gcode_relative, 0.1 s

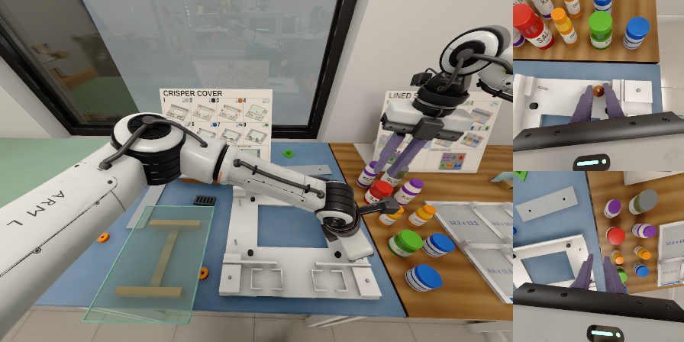R 479 -331 182, 0 0 -100, -33 -94 0, 24. L 346 -256 26, 9 -49 -87, -98 -18 1, 25. Base. Camera 151 2 498, 71 2 -71, 2 -100 0

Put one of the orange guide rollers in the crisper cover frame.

T2 G91 G1 X0.0 Y0.0 Z0.0 A0.0 B0.0 C0.0 S39.7
